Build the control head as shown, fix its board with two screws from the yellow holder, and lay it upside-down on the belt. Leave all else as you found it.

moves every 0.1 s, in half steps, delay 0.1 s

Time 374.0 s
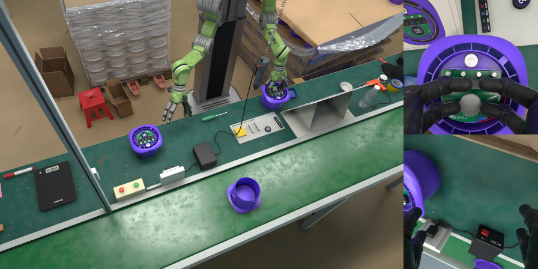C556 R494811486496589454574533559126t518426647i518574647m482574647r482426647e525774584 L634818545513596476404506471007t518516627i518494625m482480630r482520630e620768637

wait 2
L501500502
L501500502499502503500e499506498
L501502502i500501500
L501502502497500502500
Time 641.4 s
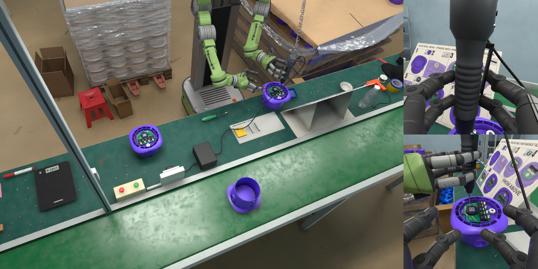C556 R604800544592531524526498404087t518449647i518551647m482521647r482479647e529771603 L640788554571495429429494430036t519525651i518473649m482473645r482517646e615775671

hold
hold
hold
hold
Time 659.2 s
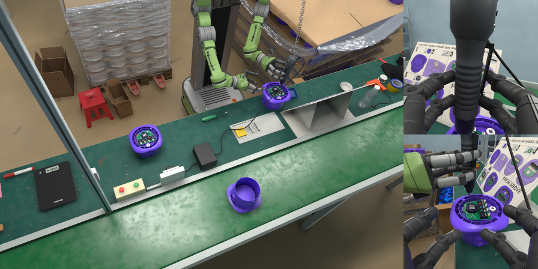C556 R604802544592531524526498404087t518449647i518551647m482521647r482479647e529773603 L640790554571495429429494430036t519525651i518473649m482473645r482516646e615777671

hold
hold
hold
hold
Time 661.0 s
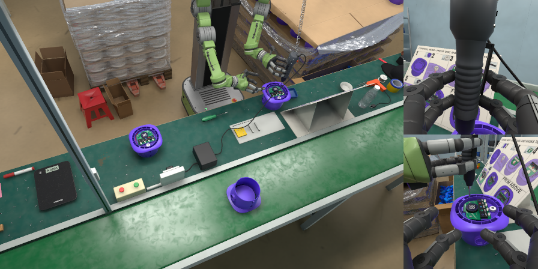C556 R604803544592531524526498404087t518449647i518551647m482521647r482479647e529774603 L640785554570495429429494430046t519530650i518468648m482473645r482517646e615776672

Lt500527497i500489500
Lt500521495i500500501
Lt500508498i500505501
Lt500499500i500506500
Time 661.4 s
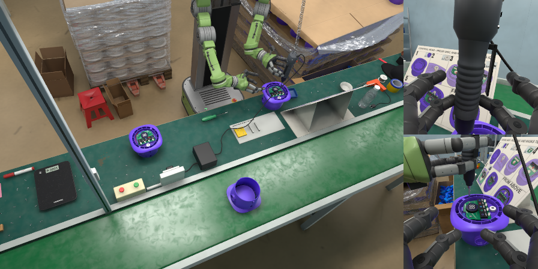C556 R604803544592531524526498404087t518449647i518551647m482521647r482479647e529774603 L639785554571495429429494430084t519560646i518461649m482473645r482517646e615776672

Lt500494502i500504500
hold
hold
Re500508500
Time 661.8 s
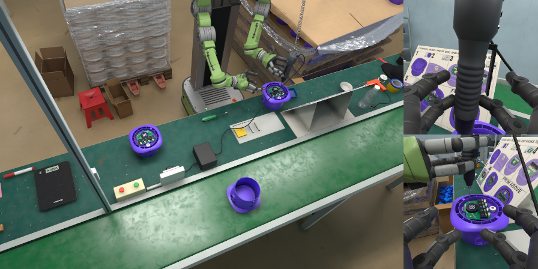C556 R604803544592531524526498404087t518449647i518551647m482521647r482479647e529774603 L639785554571495429429494430074t519554648i518464649m482473645r482517646e615776672

R501500502
hold
hold
hold
hold
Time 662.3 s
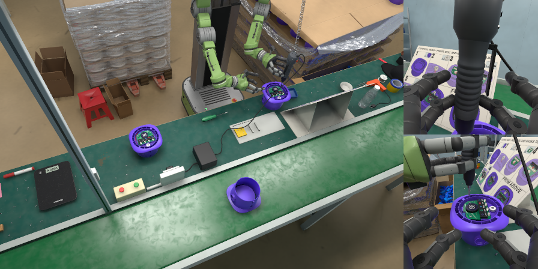C556 R604803544592531524526498404087t518449647i518551647m482521647r482479647e529775603 L639785554570495429429494430074t519554648i518464649m482473645r482517646e615777672

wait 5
R474494493506506494500 L498478501497504502500
R445488485512514490500 L493458497497510502500
R432486482516516488500 L482458487497520502500
R432484482515516486500 L472468478498530501500
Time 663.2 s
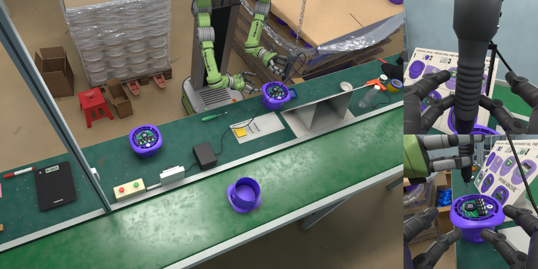C556 R596801541595525520520502402087t518449647i518551647m482521647r482479647e525775605 L638780553567495426426494434074t519554648i518464649m482473645r482517646e615775675

R432484482515516486500e488500503 L468474473498536501500e502506522
R432486482516516485500 L468480473497538502500e500514522
R432486479517516486500 L468482473497540502500
R432484479516514488500 L468480473498540501500
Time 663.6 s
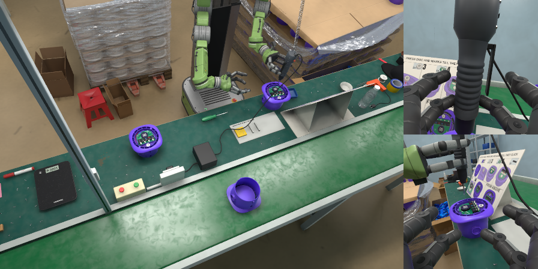C556 R581798537599512510508513401087t518449647i518551647m482521647r482479647e521775606 L631775546546495411411494455074t519554648i518465649m482473645r482517646e615776679

R432486482515514486500 L468480473498538501500
R432486482515516486500 L466482472497538502500
R430486480516516488500 L466480472497540502500
R433484481517516486500 L468482473498540501500
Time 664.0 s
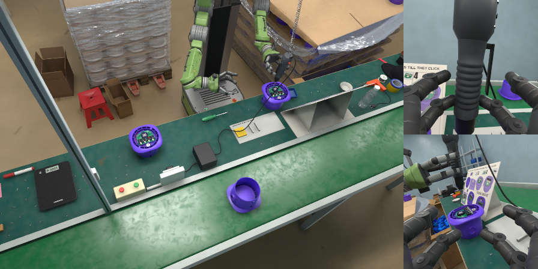C556 R566795532600502499498524403087t518449647i518551647m482521647r482479647e517775606 L623772539519494402402493481074t519554648i518465649m482473645r482517646e614772678

R435486484515516486500 L468478473497538499500
R440486484513514487500 L468478473496538500500
R449488487512512490500 L468480473498538501500
R462490489509510492500 L468482473500538500500
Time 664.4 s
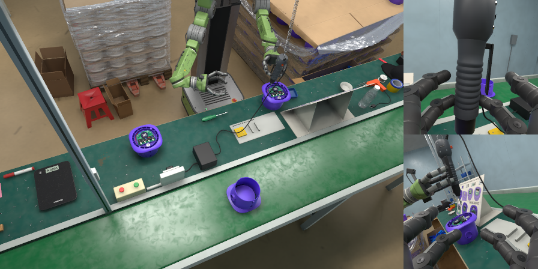C556 R552792527599493487491536407087t518449647i518551647m482521647r482479647e514775605 L615767533492492401401494509074t519554648i518465649m482473645r482517646e613767671

R481494496 L469484470500540500500
L469482470500540500500
R501498502500500500500 L468482473500538500500
L468482473500538500500
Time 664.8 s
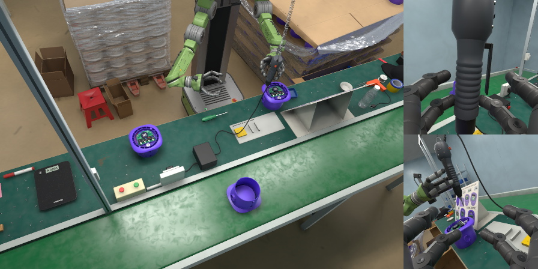C556 R548791526598490484489539408087t518449647i518551647m482521647r482479647e513775605 L608764526464493407407494536074t519554648i518465649m482473645r482517646e616767658

L467482471500538500500
L466480469500538500500
L469482470500538500500
L470482472499538498500
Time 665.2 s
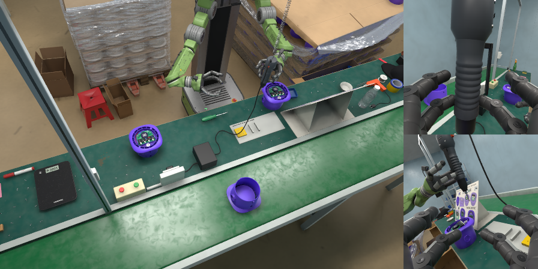C556 R548791526598490484489539408087t518449647i518551647m482521647r482479647e513775605 L600761519440492420420494560074t519554648i518465649m482473645r482517646e620766642

L472484475499534498500
L475484480500528500500
L481488486500522500500
L486490490499516498500
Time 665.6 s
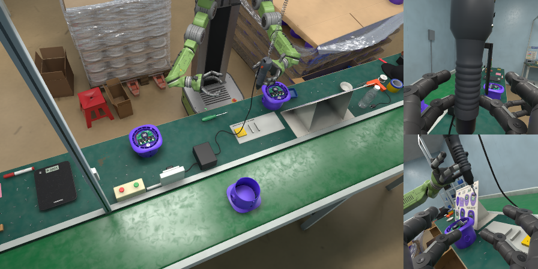C556 R548791526598491484489539409087t518449647i518551647m482521647r482479647e513775605 L594758514423492436437495577074t519554648i518465649m482473645r482517646e623762628

L492494495
L498496501500502500500
L500498504
hold
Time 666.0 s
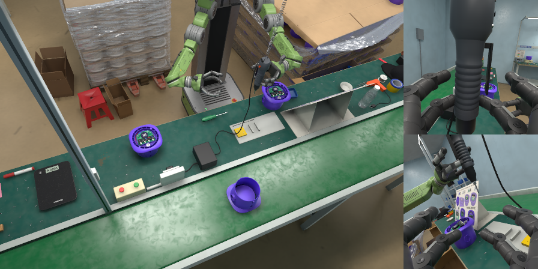C556 R548791526598490484489539408087t518449647i518551647m482521647r482479647e513775605 L592757513420492441441495580074t519554648i518465649m482473645r482517646e624761625

hold
hold
hold
Lm500539482r500463478
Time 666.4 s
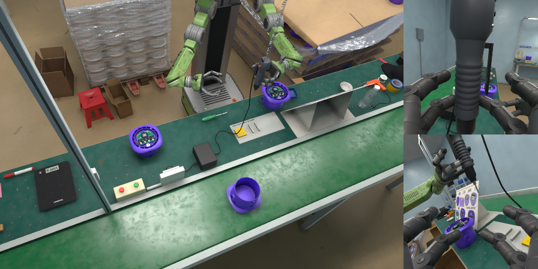C556 R548791526598490484489539408087t518449647i518551647m482521647r482479647e513775605 L592757513420492440441495580074t519554648i518465649m482473645r482517646e624761625

Lm500515496r500486495
Li500499500m500500501r500500501
Lt500502500i500498500m500499500r500501500
Lt500503500i500497500m500499500r500501500
Lt500504500i500496500m500499499r500501499
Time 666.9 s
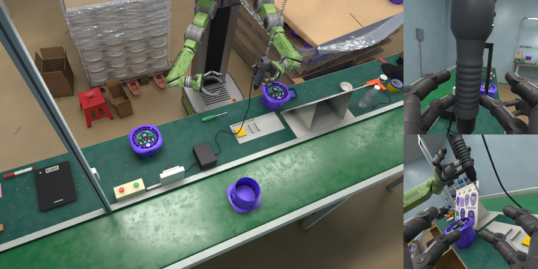C556 R548791526598490484489539408087t518449647i518551647m482521647r482479647e513775605 L592757513420492440441495580076t519555648i518464649m482471646r482520647e624761625

Lt500505499i500493499m500493499r500506499
Lt500502499i500490498m500485500r500514499
Lt500498499i500492499m500484501r500518500
Lt500495499i500496499m500489501r500519500
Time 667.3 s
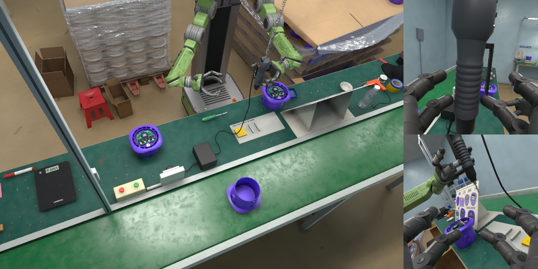C556 R548791526598490484489539408087t518449647i518551647m482521647r482479647e513775605 L592757513420492440441495580088t519559647i518456648m482462646r482528646e624761625

Lt500495499r500515500
Lt500495500
Lt500495500
Lt500495500
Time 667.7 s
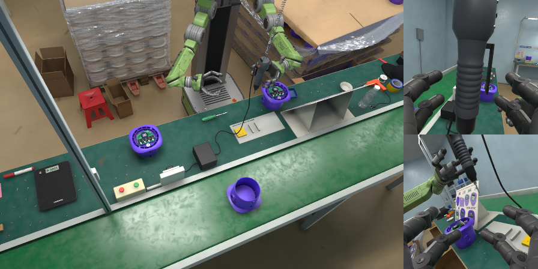C556 R548791526598490484489539408087t518449647i518551647m482521647r482479647e513775605 L592757513420492440441495580084t519554646i518454647m482454647r482544646e624761625

Lt500495500
Lt500496500
Lt500497500
hold
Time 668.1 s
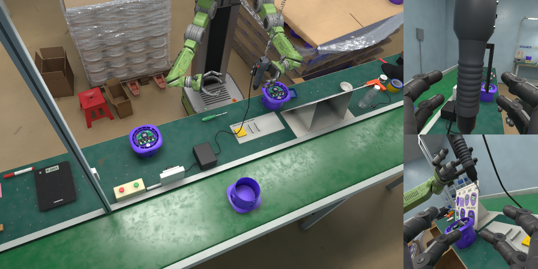C556 R548791526598490484489539408087t518449647i518551647m482521647r482479647e513775605 L592757513420492440441495580078t519547647i518454647m482454647r482545646e624761625

hold
hold
hold
hold
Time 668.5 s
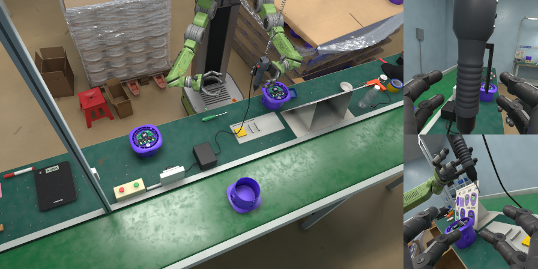C556 R548791526598490484489539408087t518449647i518551647m482521647r482479647e513775605 L592757513420492440441495580077t519546647i518454647m482454647r482545646e624761625

hold
hold
R499500503
hold
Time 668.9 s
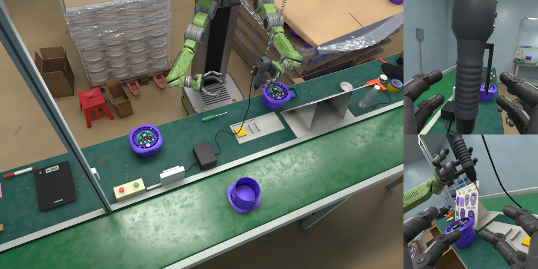C556 R548791526598490484489539408087t518449647i518551647m482521647r482479647e513775605 L592757513420492440441495580077t519546647i518454647m482454647r482545646e624761625

hold
R501498502
hold
hold
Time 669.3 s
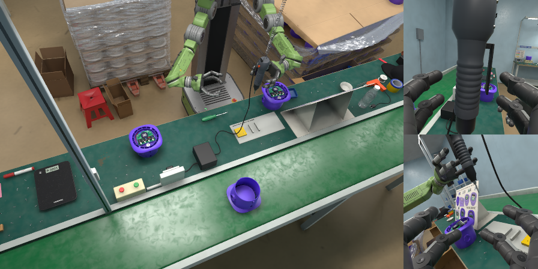C556 R548791526598490484489539408087t518449647i518551647m482521647r482479647e513775605 L592757513420492440441495580077t519546647i518454647m482454647r482545646e624761625

hold
hold
hold
hold
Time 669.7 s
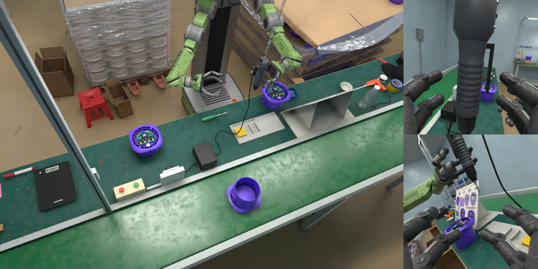C556 R548791526598490484489539408087t518449647i518551647m482521647r482479647e513775605 L592757513420492440441495580077t519546647i518454647m482454647r482545646e624761625

L526498522
L554498544
L573498558
L580500565501502497500
